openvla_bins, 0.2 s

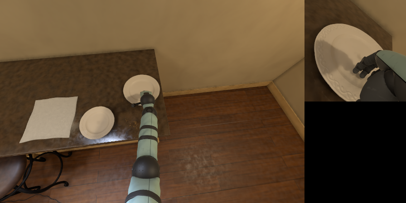R -56 5 888, 1 50 87, -16 -86 49, 87, tips 15 -4 124, 25 97 125, 5 98 125, -15 98 122, -38 92 108. Base. Head 9 62. Camera 979, 0 -47 -88

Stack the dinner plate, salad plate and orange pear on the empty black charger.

128 129 129 128 128 128 232 128 128 128 128 128 128 128 128 128 128 128 128 128 128 128 128 128 128 128 128
